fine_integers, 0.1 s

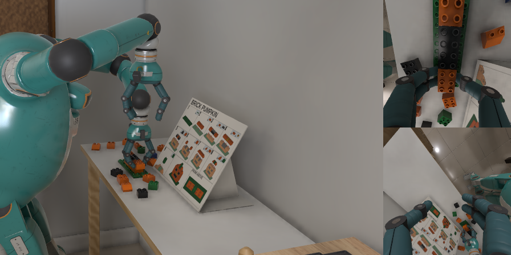R 337 -307 324, 1 1 -100, -92 39 0, 56, tips 0 -37 146, 12 36 147, -12 36 147. L 366 108 41, -1 0 -100, 97 23 -1, 25, tips 0 21 144, 12 -21 146, -12 -21 145. Base. Camera 162 -1742 681, 20 94 -26, 98 -20 4
33701,-30721,32447,-17354,26069,32,5622,0,-3719,14552,1151,3614,14662,-1152,3612,14671,36580,10827,4056,-19474,-24540,79,2485,0,2067,14372,1151,-2119,14558,-1152,-2136,14532,0,0,0

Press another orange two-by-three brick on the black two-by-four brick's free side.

33772,-30726,32541,-17346,26058,18,5623,0,-3749,14560,1152,3623,14655,-1152,3638,14723,36573,10829,3704,-19464,-24509,78,1138,0,1725,14271,1152,-1818,14509,-1152,-1834,14480,4,-12,-3
